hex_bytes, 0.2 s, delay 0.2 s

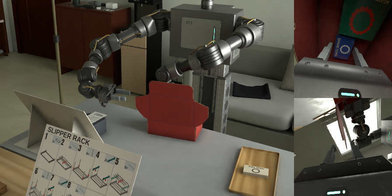R -99 728 1749, 94 0 -34, 34 -15 93, 45. L 95 908 1782, -1 100 0, -34 0 -94, 64. Base. Camera 1684, 0 39 92, 100 -1 0

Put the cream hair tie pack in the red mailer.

80080080080080080096E80D7F95FD8008008005FF800800800
